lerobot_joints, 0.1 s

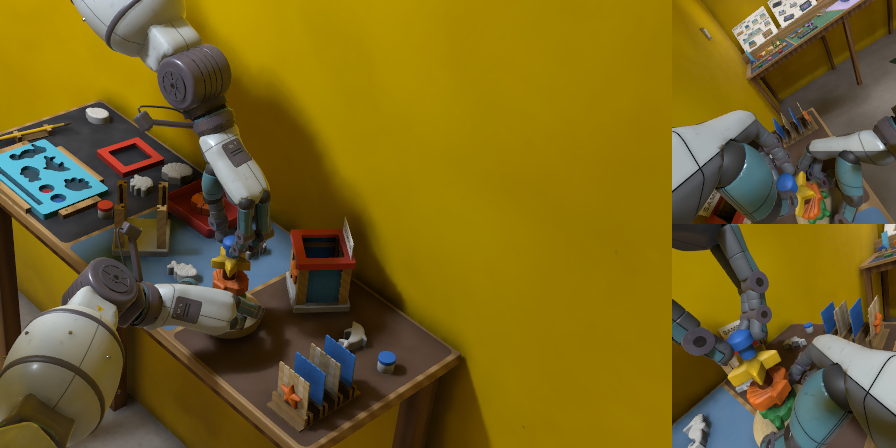R joints 31 24 -65 101 -26 -60 139, 628 73 31, 52 61 -60, 76 -65 0, 49, tips 24 11 154, 23 106 155, 8 54 85. L joints 98 44 -117 103 84 -26 -2, 634 79 153, 1 0 -100, -46 89 -1, 17, tips 22 -36 153, 33 -75 154, 8 -72 154. Torso joints 562. Base. Camera 205 -1217 1166, 34 74 -58, 93 -35 10
{"right_j1.pos": 31.5, "right_j2.pos": 24.4, "right_j3.pos": -65.0, "right_j4.pos": 100.8, "right_j5.pos": -25.9, "right_j6.pos": -60.1, "right_j7.pos": 139.0, "right_grip.pos": 41, "right_thumb_x.pos": 24.5, "right_thumb_y.pos": 11.0, "right_thumb_z.pos": 153.7, "right_index_x.pos": 23.2, "right_index_y.pos": 105.5, "right_index_z.pos": 154.8, "right_middle_x.pos": 8.4, "right_middle_y.pos": 54.3, "right_middle_z.pos": 85.0, "left_j1.pos": 98.0, "left_j2.pos": 43.7, "left_j3.pos": -117.0, "left_j4.pos": 103.0, "left_j5.pos": 84.3, "left_j6.pos": -26.2, "left_j7.pos": -2.3, "left_grip.pos": 14, "left_thumb_x.pos": 21.6, "left_thumb_y.pos": -35.5, "left_thumb_z.pos": 152.7, "left_index_x.pos": 33.4, "left_index_y.pos": -74.7, "left_index_z.pos": 154.5, "left_middle_x.pos": 8.2, "left_middle_y.pos": -71.5, "left_middle_z.pos": 153.6, "t1.pos": 561.6, "forward.pos": 0.0, "left.pos": 0.0, "turn_left.pos": 0.0}

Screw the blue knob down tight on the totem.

{"right_j1.pos": 31.5, "right_j2.pos": 24.2, "right_j3.pos": -65.1, "right_j4.pos": 100.1, "right_j5.pos": -25.7, "right_j6.pos": -59.9, "right_j7.pos": 139.0, "right_grip.pos": 28, "right_thumb_x.pos": 19.8, "right_thumb_y.pos": 17.0, "right_thumb_z.pos": 153.5, "right_index_x.pos": 22.1, "right_index_y.pos": 99.9, "right_index_z.pos": 154.8, "right_middle_x.pos": 8.3, "right_middle_y.pos": 54.3, "right_middle_z.pos": 84.9, "left_j1.pos": 93.5, "left_j2.pos": 43.6, "left_j3.pos": -110.2, "left_j4.pos": 98.7, "left_j5.pos": 101.0, "left_j6.pos": -33.0, "left_j7.pos": -29.7, "left_grip.pos": 2, "left_thumb_x.pos": 22.4, "left_thumb_y.pos": -50.0, "left_thumb_z.pos": 148.5, "left_index_x.pos": 31.9, "left_index_y.pos": -65.7, "left_index_z.pos": 151.5, "left_middle_x.pos": 8.0, "left_middle_y.pos": -65.5, "left_middle_z.pos": 151.0, "t1.pos": 561.5, "forward.pos": 0.0, "left.pos": 0.0, "turn_left.pos": 0.0}
